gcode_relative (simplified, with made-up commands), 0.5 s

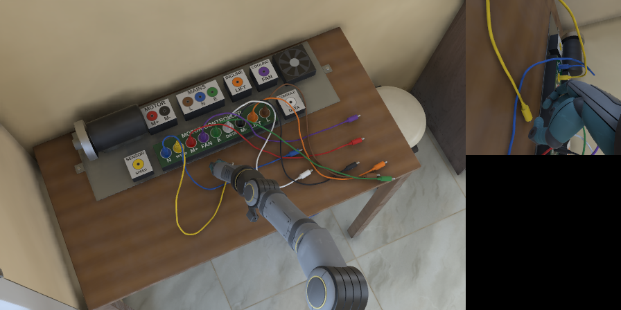R 606 -118 32, 38 -36 -85, 69 73 0, 10, tips 14 23 90, 14 56 92, 5 36 62. Base. Camera 153 65 1424, 32 -14 -94, -41 -91 -1

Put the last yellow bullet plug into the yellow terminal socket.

G91 G1 X1.6 Y-0.4 Z-21.7 A0.0 B0.0 C-0.5 S10.5
